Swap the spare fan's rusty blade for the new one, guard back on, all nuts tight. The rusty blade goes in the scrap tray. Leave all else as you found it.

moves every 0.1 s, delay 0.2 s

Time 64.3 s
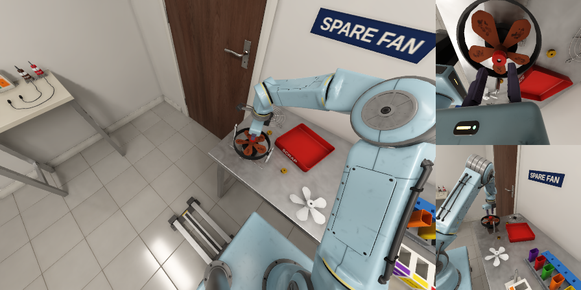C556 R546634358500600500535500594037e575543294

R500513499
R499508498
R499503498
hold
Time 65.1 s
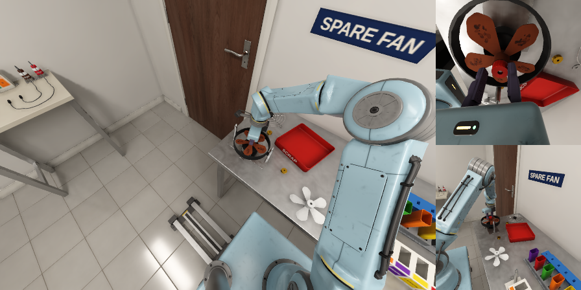C556 R546641357500600500535500594037e575544296

hold
hold
hold
hold
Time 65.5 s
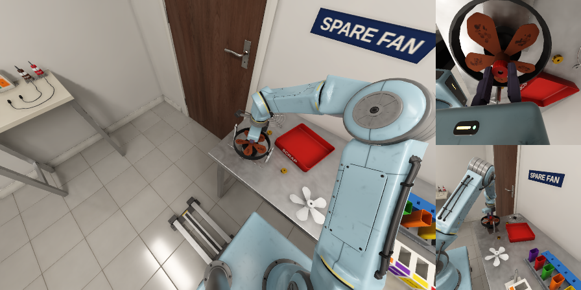C556 R545641357500600500535500594025e575544296

hold
R498500501500477500500
R495500500500454500500e512507504
R495500499500446500500e514508504
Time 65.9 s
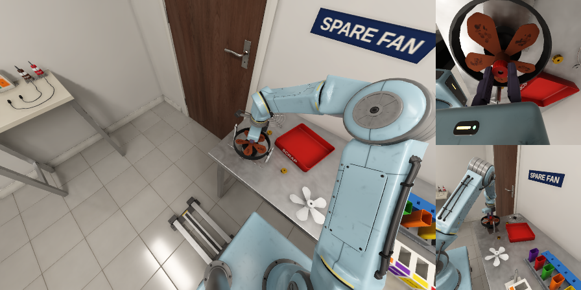C556 R545641357500600500512500599025e576545296

R495500498500445501500e512508503
R495500497500446501500e511507502
R496500497501446501500e512507502
R497500496501446501500e512506502
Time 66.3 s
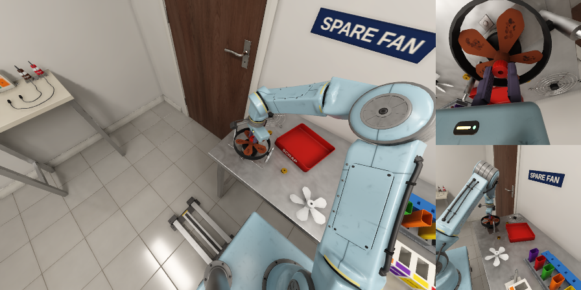C556 R543640357500600500444500583025e581548298

R497500495501445500500e512506501
R499500495501445501500
R500500494501445501500
R501500495501447501500
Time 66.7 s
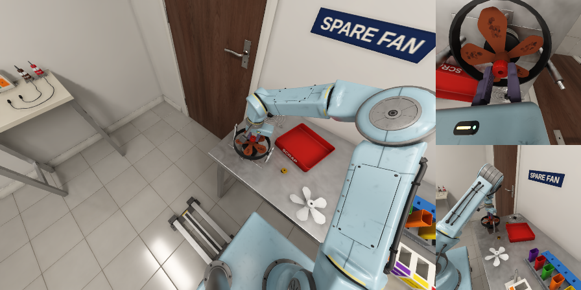C556 R541640354500600500400500505025e586551298

R502500495500447501500e513506500
R503500495500447501500e514507500
R503500496500448501500e514507500
R504500497500450501500e517510501
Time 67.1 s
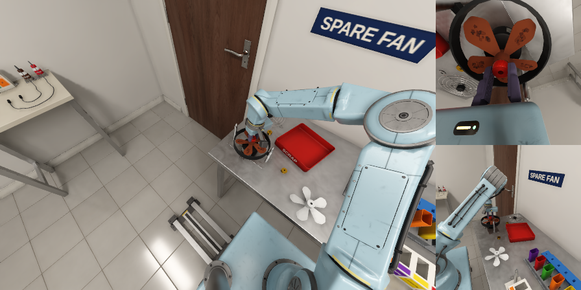C556 R542640352501600500427501432025e591553298

R504500497500449501500e516510501
R505500498500449501500e513508500
R505500499500450501500
R505500500500451501500
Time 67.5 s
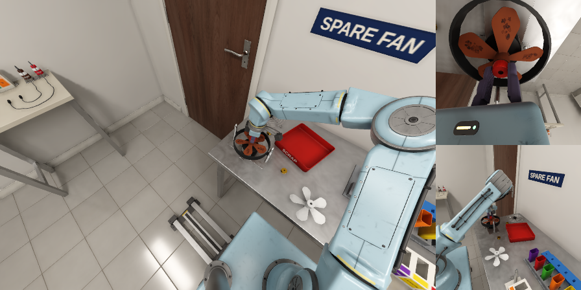C556 R544640351501600500485500401025e597556298

R504500501500452501500
R504500502499452501500e509508501
R503500502499452501500e509510502
R503500503499454501500
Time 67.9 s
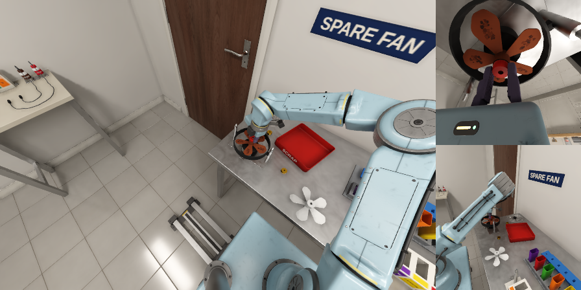C556 R546640352501600501562500422025e600558298

R502501502499469501500
R500501500499488501500
hold
hold
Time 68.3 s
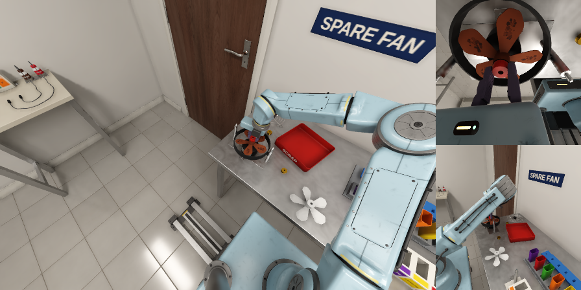C556 R547640353500600500586500449025e601560299

R501501498500500500510
R503501497500503500509
R501500496499522501500e488482494
R497500496499542500500e468466490
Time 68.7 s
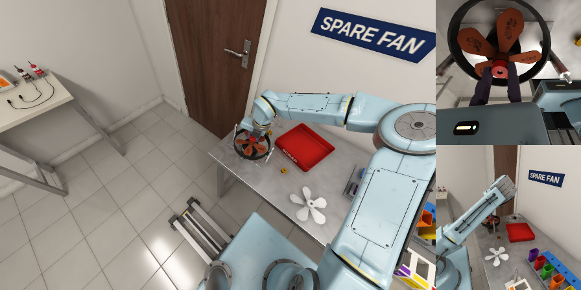C556 R548640352500600500583500445034e601560299

R493499496500550499500e455461488
R493499497500551500500e454467489
R494498499501552500500e465477492
R493499500500553500500e475487496
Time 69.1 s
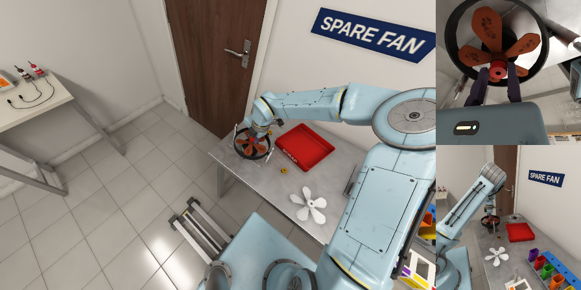C556 R546640350500600499533499406034e585545294

R493501501500553500500e480493499
R492500502500554500500
R493499503500554500500
R494500505499555500500
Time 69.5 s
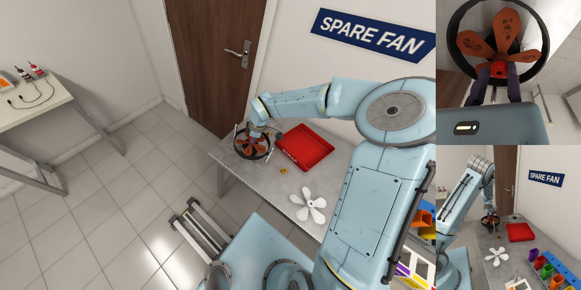C556 R543640351500600500455500411034e575541293

R495500506499555500500
R496500507499557500500
R498500509500559499500
R500500509500559499500
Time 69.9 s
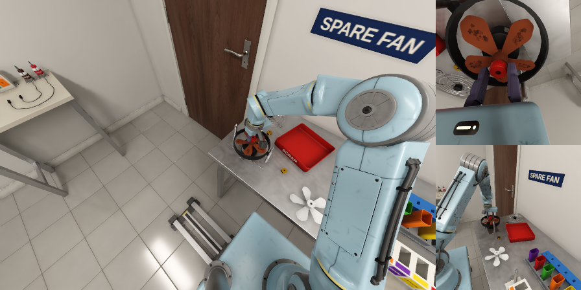C556 R541640353500600500403500475034e566540293

R502500508500559500500
R504500507499559501500
R505500507499560500500
R506500506500559500500e487501500
